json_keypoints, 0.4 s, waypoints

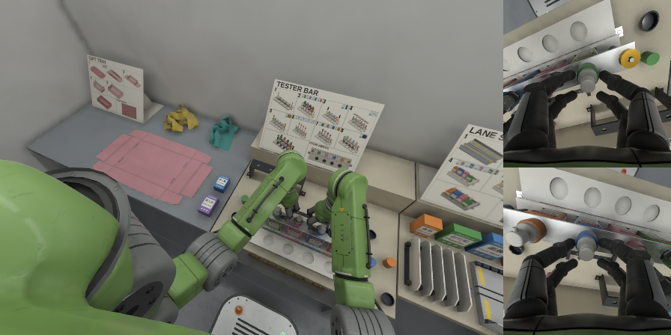R 461 -76 147, 0 1 -100, -23 97 0, 33, tips 18 -24 146, 18 24 146, -18 24 146, -18 -24 146. L 462 72 148, -1 0 -100, 37 93 -1, 34, tips 19 25 146, 18 -25 147, -18 -24 146, -18 24 146. Base. Camera 101 30 854, 55 24 -80, 40 -92 0
{"right": {"points": [460.4, -76.6, 267.0, 466.8, -101.7, 146.9, 454.3, -50.3, 147.1], "thumb": [18.3, -24.5, 146.3], "index": [18.4, 24.4, 146.4], "middle": [-18.4, 24.0, 146.4], "ring": [-18.4, -23.7, 146.2]}, "left": {"points": [462.2, 72.6, 267.8, 471.6, 97.0, 147.6, 451.5, 47.2, 147.9], "thumb": [18.9, 24.9, 146.1], "index": [18.4, -24.9, 147.0], "middle": [-18.4, -23.8, 146.0], "ring": [-18.4, 23.6, 146.3]}, "base": [0.0, 0.0, 0.000]}

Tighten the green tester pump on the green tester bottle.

{"right": {"points": [449.4, -64.7, 266.7, 473.5, -74.6, 146.7, 425.4, -53.0, 146.8], "thumb": [18.3, -25.2, 146.1], "index": [18.4, 24.4, 146.0], "middle": [-18.4, 23.8, 146.0], "ring": [-18.4, -24.0, 146.3]}, "left": {"points": [460.0, 89.2, 268.3, 446.1, 111.4, 148.2, 473.4, 65.2, 148.5], "thumb": [19.0, 24.8, 146.1], "index": [18.4, -24.8, 147.0], "middle": [-18.4, -24.8, 147.0], "ring": [-18.4, 24.0, 146.2]}}
